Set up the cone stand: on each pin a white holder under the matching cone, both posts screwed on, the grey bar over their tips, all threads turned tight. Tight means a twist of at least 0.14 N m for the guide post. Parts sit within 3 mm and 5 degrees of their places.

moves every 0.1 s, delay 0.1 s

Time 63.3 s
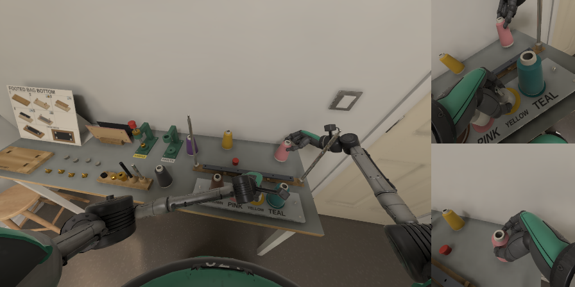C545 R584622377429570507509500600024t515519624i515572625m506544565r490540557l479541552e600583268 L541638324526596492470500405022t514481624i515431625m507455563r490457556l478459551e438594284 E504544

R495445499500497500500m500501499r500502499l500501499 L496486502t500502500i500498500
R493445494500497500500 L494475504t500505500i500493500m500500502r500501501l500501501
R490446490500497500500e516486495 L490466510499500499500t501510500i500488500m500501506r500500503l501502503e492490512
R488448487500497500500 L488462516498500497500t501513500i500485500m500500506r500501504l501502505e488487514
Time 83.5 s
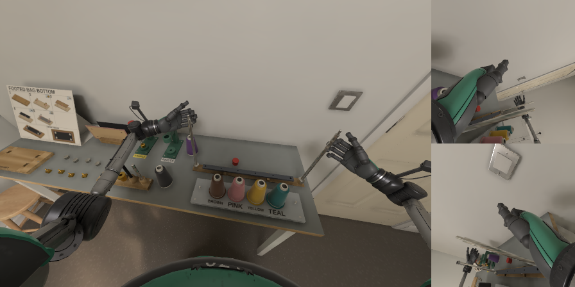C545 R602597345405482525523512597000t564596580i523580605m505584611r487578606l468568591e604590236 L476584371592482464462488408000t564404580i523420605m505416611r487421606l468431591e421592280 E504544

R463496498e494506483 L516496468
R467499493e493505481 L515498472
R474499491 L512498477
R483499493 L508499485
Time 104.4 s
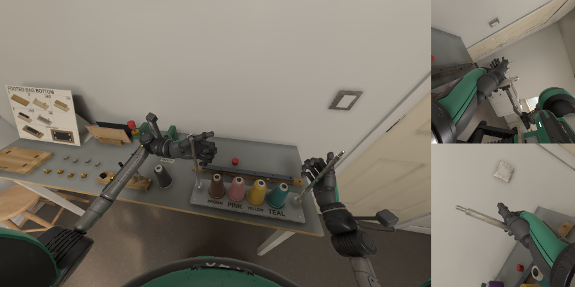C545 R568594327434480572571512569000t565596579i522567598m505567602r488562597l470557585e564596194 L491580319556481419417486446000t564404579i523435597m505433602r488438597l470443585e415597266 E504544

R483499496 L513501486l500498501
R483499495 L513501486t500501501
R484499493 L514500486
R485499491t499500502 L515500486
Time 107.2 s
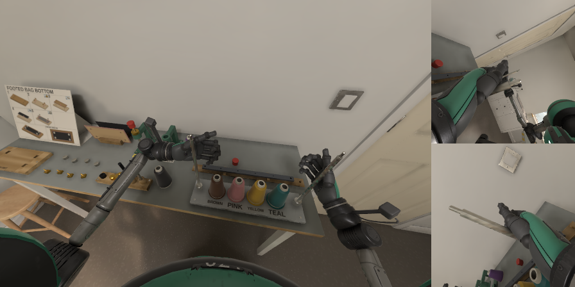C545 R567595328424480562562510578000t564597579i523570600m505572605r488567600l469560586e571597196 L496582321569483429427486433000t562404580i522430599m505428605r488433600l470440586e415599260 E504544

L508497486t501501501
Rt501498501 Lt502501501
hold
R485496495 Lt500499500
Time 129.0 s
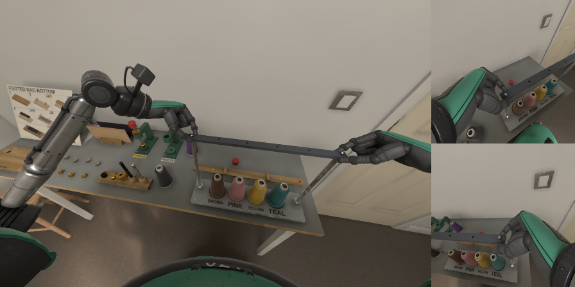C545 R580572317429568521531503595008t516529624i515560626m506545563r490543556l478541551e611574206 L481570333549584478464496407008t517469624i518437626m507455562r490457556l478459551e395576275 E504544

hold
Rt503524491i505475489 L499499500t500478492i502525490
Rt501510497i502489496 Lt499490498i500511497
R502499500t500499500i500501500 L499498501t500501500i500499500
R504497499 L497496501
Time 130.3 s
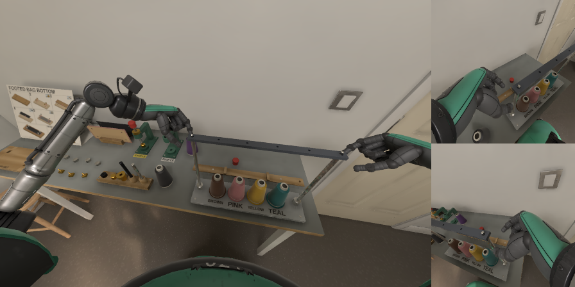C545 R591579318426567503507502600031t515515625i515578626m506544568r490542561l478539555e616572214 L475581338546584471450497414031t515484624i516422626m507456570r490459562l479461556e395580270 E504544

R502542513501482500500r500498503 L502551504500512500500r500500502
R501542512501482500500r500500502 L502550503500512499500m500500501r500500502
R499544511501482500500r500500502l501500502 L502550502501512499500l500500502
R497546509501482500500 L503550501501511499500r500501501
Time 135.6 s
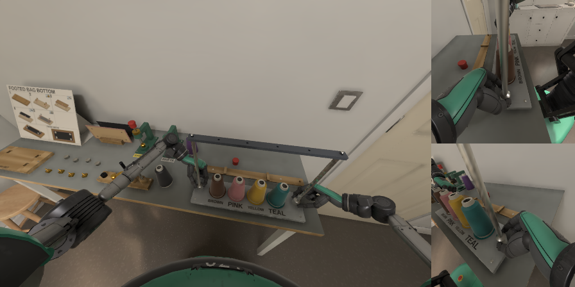C545 R580641316427567489485500599008t513532623i517566626m507545563r490543556l478542551e609583220 L482639334507583445401500488009t516470624i515436625m506455562r490457556l478458551e423589286 E504544

L499499503
hold
Rt507524491i503474489 Lt501474490i504524490
R502500502t502508498i500491498 Lt500491498i501509498
R502499502t500499500i500501500 L499498504t500501500i500499500
R502499502t500499500i500501500 Lt500501500i500499500
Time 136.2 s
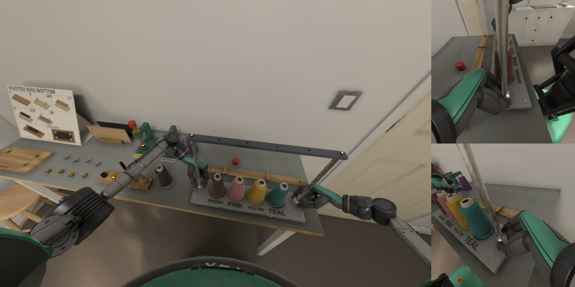C545 R580641316427567489486500599010t513531624i517566626m507545563r490543556l478542551e609583220 L482639334506583444401501489011t516471625i515436625m506455562r490457556l478458551e423589286 E504544

R502499501t500499500i500502500 L499498504t500501500i500499500
Rt500499500i500502500 Lt500502500i500499500
Rt500495500i500505500m500499502r500499501l500499501 Lt499507500i500495500m500500502r500501501l500501501
Rt501491500i499506500m500499505r500499502l501498503 Lt499508500i500492500m500501506r500501502
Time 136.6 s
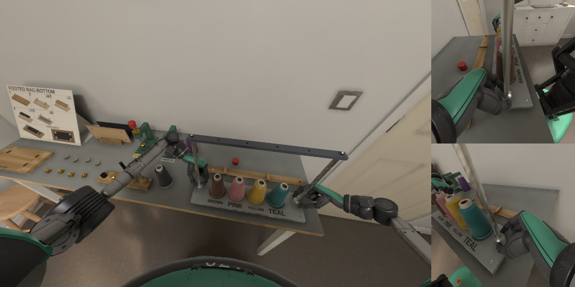C545 R581641316427567490487500599015t513528624i517569626m507545563r490543556l478542551e609583219 L482639334506583445401500489015t516474625i515433625m506455562r490457556l478458551e423588286 E504544

Rt502493500i499504499m500498507r500498506l501498505 Lt499505500m500502507r500502506l501502505
Rm500499507r500499504l500500504 Li500498500m500501507r500501504l501501503
R502498500m499500506l500500503 L500500499500499500500m500500506r500503504l501501506
R510490501t501494500i500506500r500498503 L500501498501493500500r500501505
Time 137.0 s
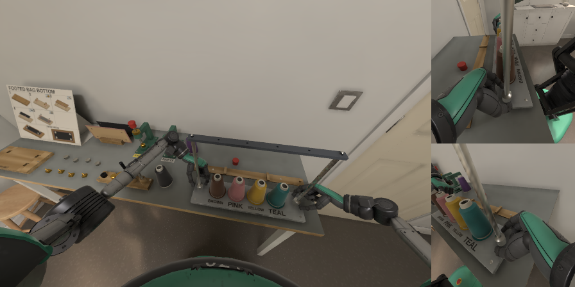C545 R581641316427567490487500599023t514520624i516573625m507543570r490541561l479540555e609583219 L482639334506583445401500489023t515480625i515426625m506457570r490459560l479460555e423588286 E504544

R519482502t500488500i499512500r500498503l500500502 L499502497501486500500l500501504
R525476503t500488500i499512500m500500501r500499503e512487503 L498502497501483500500m500500501r500499503
R528474503l500500502e512486504 L498501498501482500500
R529473503r500501501e511487505 L498500499501482500500
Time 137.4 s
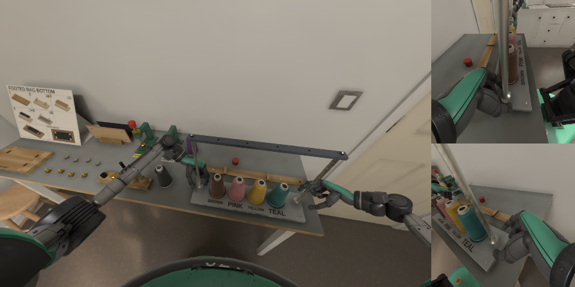C545 R589633317427567490487500599041t514509624i515585625m506543574r490539564l478540558e613578220 L482639334517584448405500470023t515480625i515427625m506457574r490460565l478461559e416591277 E504544

R528473503r500501501e510488505 L498500499501482500500
R525476503r500501501e509489506 L499500499501482500500
R521481503l501499501 L499500498501482500500
R512488502 L498499499500482501500
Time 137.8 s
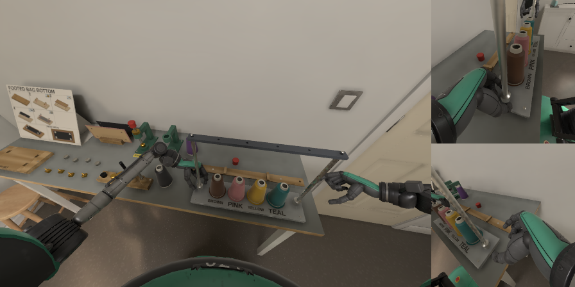C545 R600623318427567490487500599043t515507624i515587625m506543574r490540565l478540559e616574222 L482639333528585454414500448023t515480625i515427625m506457574r490460566l478461560e411593270 E504544

L498500498500482501500
L499500498501483500500
L499500498501483500500
L499500499501482501500
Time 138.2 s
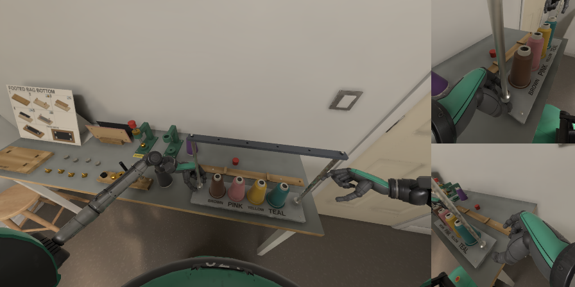C545 R603621319427567490487500599043t515507624i515587625m506543574r490540566l479539560e617573223 L481639333538585464431500428023t515480625i515427625m506457574r490460566l478461560e406594261 E504544

L499500498501482501500
L499500498501483501500
L499500498500483501500
L499499498500482501500
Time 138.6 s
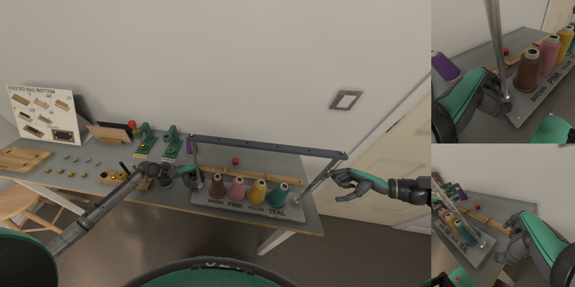C545 R603621319427567490486500599043t515507624i515587625m506543574r490540566l479539560e617573223 L481639333545586477454500411023t515480625i515427625m506457574r490460566l478461560e404595250 E504544

L500499498500483500500
L500500499500490500500e502502489
hold
hold
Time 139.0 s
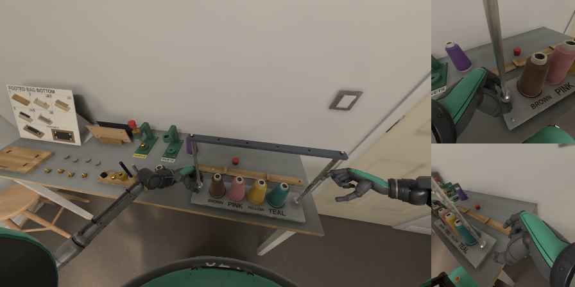C545 R603621319427567490486500599043t515507624i515587625m506543574r490540566l479539560e617573223 L481639333548586486472500404023t515480625i515427625m506457574r490460566l478461560e405596245 E504544

R500500500 L500500500500500500500
hold
Lt500496500i500502500
Lt500494500i500504500
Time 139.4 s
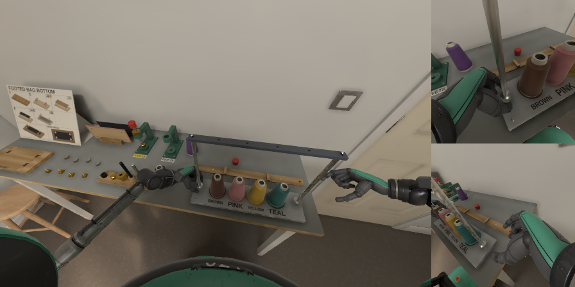C545 R603621319427567490486500599043t515507624i515587625m506543574r490540566l479539560e617573223 L481639333548586486472500404022t515479625i515427625m506457574r490460566l478461560e405596245 E504544

Lt500494500i500504500
Lt500495500i500504500
Lt500495500i500504500
Lt500495500i500504500
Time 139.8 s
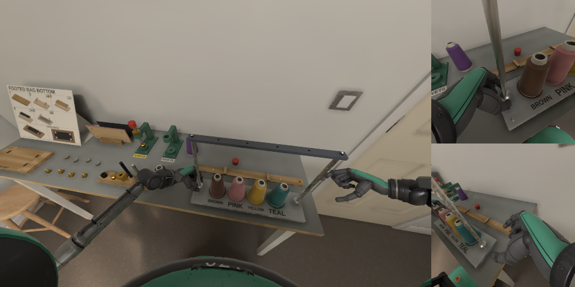C545 R603621319427567490486500599043t515507624i515587625m506543574r490540566l479539560e617573223 L481639333548586486472500404014t515473625i515431625m506457574r490460566l478461560e405596245 E504544

Lt500500499i500504500
Lt500499499i500501500
Lt501486496i502513497m500500499r500500499l501500499
Lt503473491i504525491m500500497r500500497l501500497
Lt504465485i506533485
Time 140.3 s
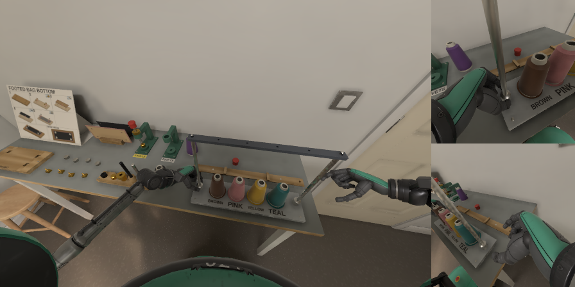C545 R603621319427567490486500599043t515507624i515587625m506543574r490540566l479539560e617573223 L481639333548586486472500404010t515471624i516435625m506457573r490460565l479461559e405596245 E504544

Lm500500497r500500497l501500497
Lt504466485m500500497r500500497l501500497
Lm500500497
Lm500500497r500500497l500500498
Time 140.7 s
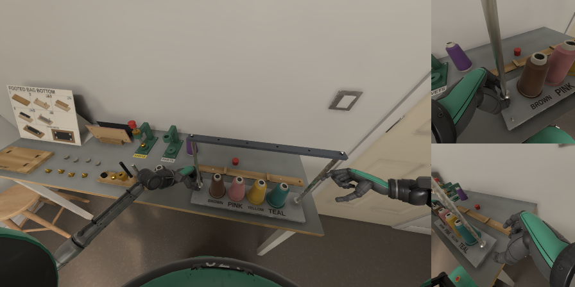C545 R603621319427567490486500599043t515507624i515587625m506543574r490540566l479539560e617573223 L481639333548586486472500404008t515469624i515435625m507456569r490460561l480461555e405596245 E504544

hold
L500500501500502500500m500500497r500499497l500499498
L500500501500506500500
L500500502500512500500m500500497
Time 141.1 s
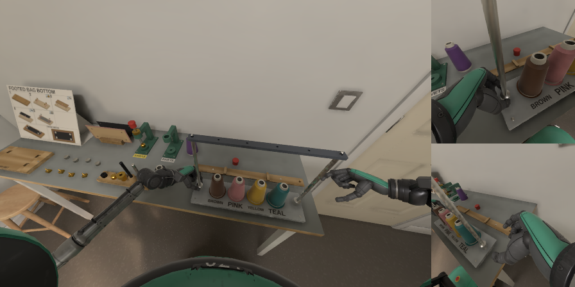C545 R603621319427567490486500599043t515507624i515587625m506543574r490540566l479539560e617573223 L481639333548586484468500405008t515469624i515435625m507456565r491459558l479460552e404595247 E504544

L501500502500516500500m500499498r499499499l500499499
L501500502500518500500
L501500501500518500500
L502500501500518500500t500465484m500499499r500499499l500499499
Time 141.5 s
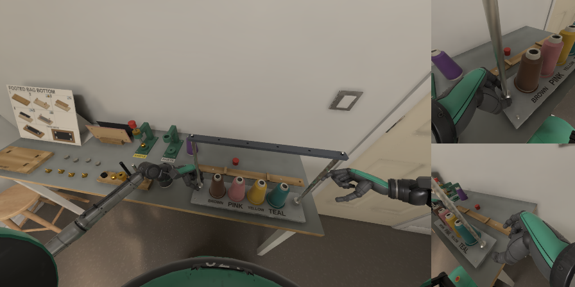C545 R603621319427567490486500599043t515507624i515587625m506543574r490540566l479539560e617573223 L481640333542587473446500416009t520470624i515436625m507456563r490458557l479459552e403593255 E504544

L502499500500518500500
L502499500500514500500
L502499500499509500500t497465484r500499499
L501499499499507500500
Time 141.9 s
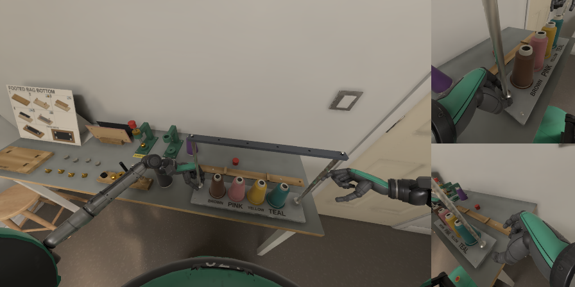C545 R603621319427567490486500599043t515507624i515587625m506543574r490540566l479539560e617573222 L481640333537587466432501427009t520470624i515436624m507455563r490458556l478458551e404592260 E504544

L502499499500507500500
L500500500500499500500
L500499499t495465484
L500499499
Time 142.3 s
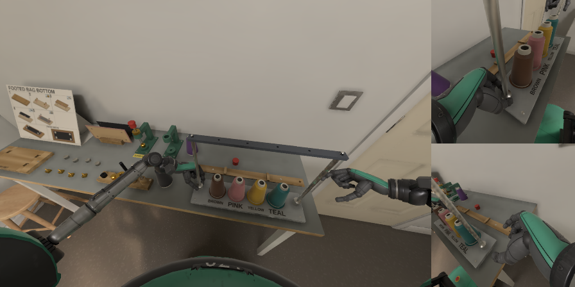C545 R603621319427567490486500599043t515507624i515587625m506543574r490540566l479539560e617573222 L481640334536587466430501428009t521470625i515437624m507455563r490457556l478458551e405592262 E504544

hold
hold
Lt496473490i505524491
Lt498490498i502508498
Lt500501500i499500500
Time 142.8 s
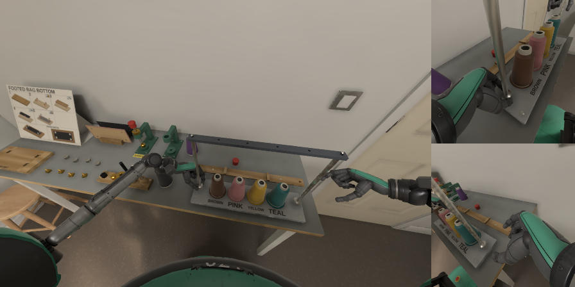C545 R603621319427567490486500599043t515507624i515587625m506543574r490540566l479539560e617573223 L481640333536587466431501428010t520470625i520436625m507455563r490457556l478458551e404592262 E504544

L499498501i494499499
L499499501t501502499i498499499
Lt500502500i499498500
Lt499506499i500495500m500501502r500501501l500501501
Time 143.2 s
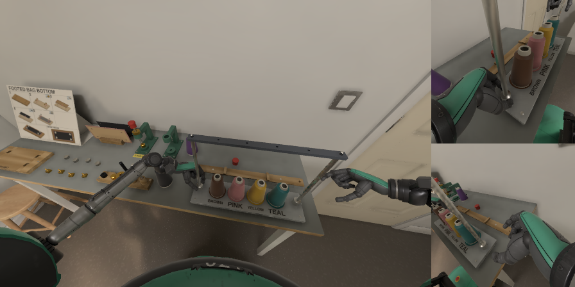C545 R603621319427567490486500599043t515507624i515587625m506543574r490540566l479539560e617573223 L481639334536587465430501428014t521473625i515434624m507455563r490457556l478458551e404592262 E504544

Lt497507500i500492501m500501505r500501502
Lt496505500i500495501m500501506r500501505l500501504
Lt496502500i500499500m500500506r500501504
Li500501500m499500506r500501507l501501506
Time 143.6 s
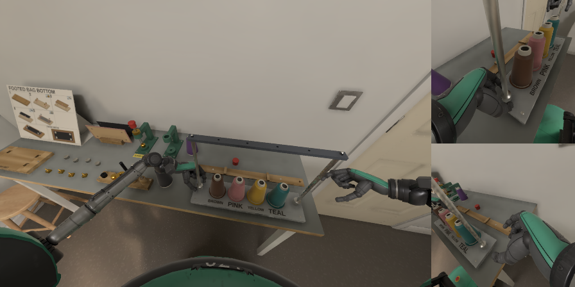C545 R603621319427567490486500599043t515507624i515587625m506543574r490540566l479539560e617573223 L481639334536587465430501429023t517479624i515427625m507456568r490459559l478460553e404592262 E504544

Lt499499500m499500505
L499499500t499499500r500501504l501501504
Lr500500502
hold
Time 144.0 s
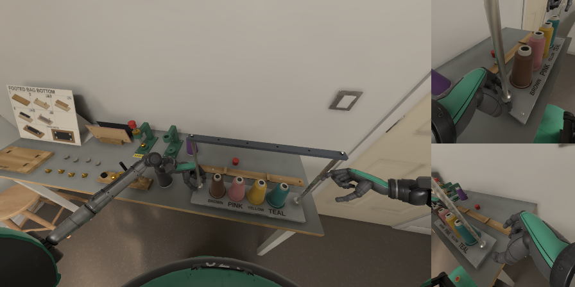C545 R603621319427567490486500599043t515507624i515587625m506543574r490540566l479539560e617573223 L481639334536587465430501429022t515479624i515427625m506456573r490460565l479461559e404592262 E504544

hold
L494489506t500506500i500495500
L488478512t500512500i500489500
L484471516
L482470517
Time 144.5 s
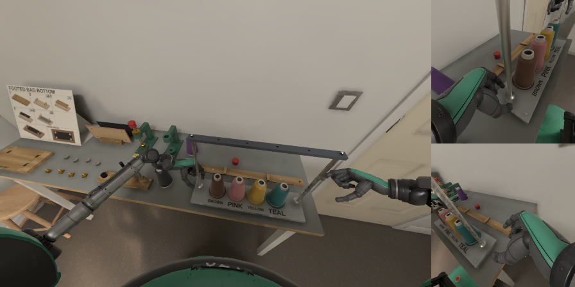C545 R603621319427567490486500599043t515507624i515587625m506543574r490540566l479539560e617573223 L478633337536587465430501429033t515486624i515420626m506456574r490460566l479461559e402590264 E504544

L482469518i500498500
L483470517
L485472515
L487477512
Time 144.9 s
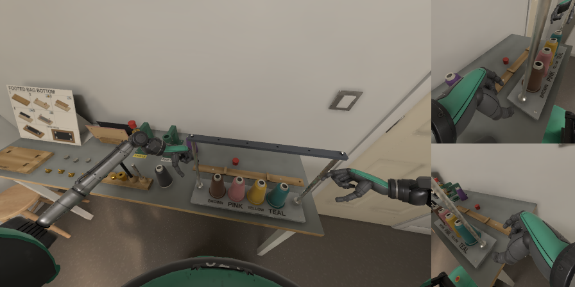C545 R603621319427567490486500599043t515507624i515587625m506543574r490540566l479539560e617573223 L471622343536587466430501428039t515490624i515416625m506456574r490460566l479461559e401586268 E504544

L492487507
hold
L500499500
hold
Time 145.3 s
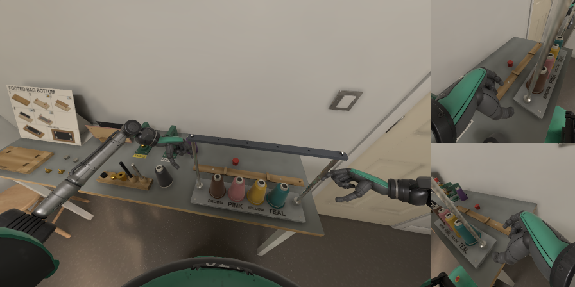C545 R603621319427567490486500599043t515507624i515587625m506543574r490540566l479539560e617573223 L467616347536587465430501429039t515491624i515416625m506456574r490460566l479461559e400584271 E504544

hold
hold
hold
hold
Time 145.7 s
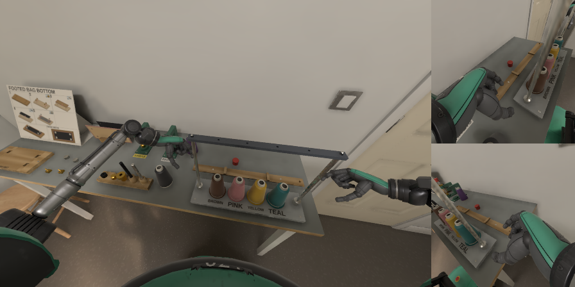C545 R603621319427567490486500599043t515507624i515587625m506543574r490540566l479539560e617573223 L467615347536587465430501429039t515491624i515416625m506456574r490460566l479461559e400584271 E504544

hold
hold
hold
hold
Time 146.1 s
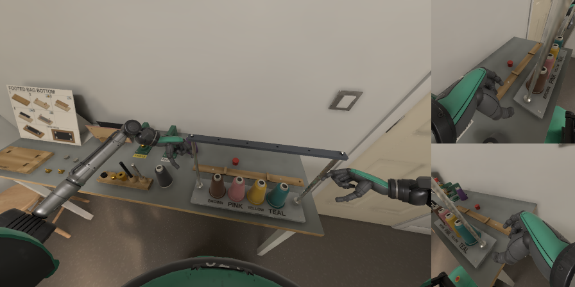C545 R603621319427567490486500599043t515507624i515587625m506543574r490540566l479539560e617573223 L468615347536587465430501429039t515491624i515416625m506456574r490460566l479461559e400584271 E504544

hold
L500500500
done
